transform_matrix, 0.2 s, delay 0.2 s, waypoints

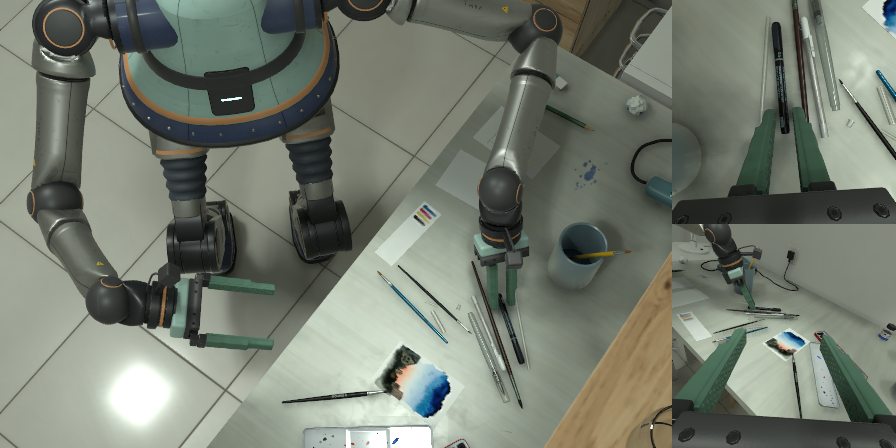R 532 12 197, 16 96 -25, 98 -13 14, 80. L 496 405 18, 47 4 -88, 9 -100 1, 18. Camera 1041 60 1573, -42 5 -90, 15 99 -1
right matrix: -0.099 0.982 0.161 0.532 0.266 -0.129 0.955 0.012 0.959 0.137 -0.249 0.197; gripper: 0.080
left matrix: 0.878 0.091 0.469 0.496 0.084 -0.996 0.037 0.405 0.471 0.007 -0.882 0.018; gripper: 0.018

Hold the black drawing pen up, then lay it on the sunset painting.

right matrix: -0.099 0.982 0.162 0.531 0.263 -0.131 0.956 0.012 0.960 0.137 -0.245 0.196
left matrix: 0.874 0.105 0.475 0.509 0.094 -0.994 0.048 0.405 0.477 0.003 -0.879 0.016
